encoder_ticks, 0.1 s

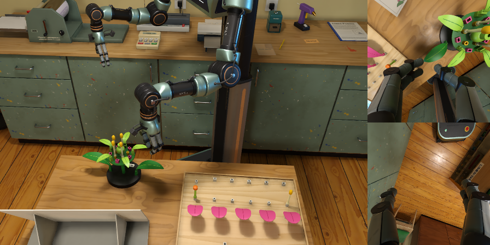R joints 13 16 93 17 -106 -89, 480 -330 243, 0 0 -100, 0 100 0, 126, tips 0 -75 146, 12 74 147, -12 74 147. L joints 15 21 81 21 -98 101, 495 375 210, -1 -1 -100, 24 -97 1, 21, tips 0 19 145, 12 -18 147, -12 -19 147. Torso joints 945. Base. Camera 822 1311 1111, -35 -70 -62, -90 44 0
2191,2233,3110,2237,844,1035,126,0,-75,146,12,74,147,-12,74,147,2223,2283,2974,2286,937,3197,21,0,19,145,12,-18,147,-12,-19,147,945,0,0,2048

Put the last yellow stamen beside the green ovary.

2192,2232,3108,2235,845,1035,126,0,-75,146,12,74,147,-12,74,147,2137,2386,3004,2409,975,3304,21,0,19,145,12,-18,147,-12,-20,147,945,0,0,2048
